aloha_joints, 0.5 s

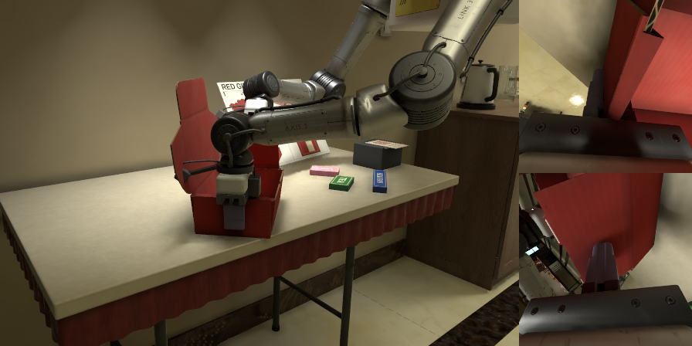R joints 24 14 -45 91 48 -62 57, 484 27 135, 19 64 -74, -22 -71 -67, 0. L joints 33 22 -42 63 38 -80 7, 552 252 32, 0 0 -100, -28 -96 0, 9. Torso joints 474. Base. Camera 621 1006 338, -15 -95 -27, -99 15 1
[0.576, 0.386, -0.731, 1.098, 0.657, -1.389, 0.116, 0.09, 0.411, 0.244, -0.785, 1.595, 0.839, -1.078, 0.999, 0.00, 0.474, 0.000, 0.000, 0.000]

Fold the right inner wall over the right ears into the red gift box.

[0.575, 0.383, -0.734, 1.086, 0.654, -1.376, 0.106, 0.00, 0.450, 0.209, -0.814, 1.557, 0.791, -1.136, 1.037, 0.43, 0.474, 0.000, 0.000, 0.000]
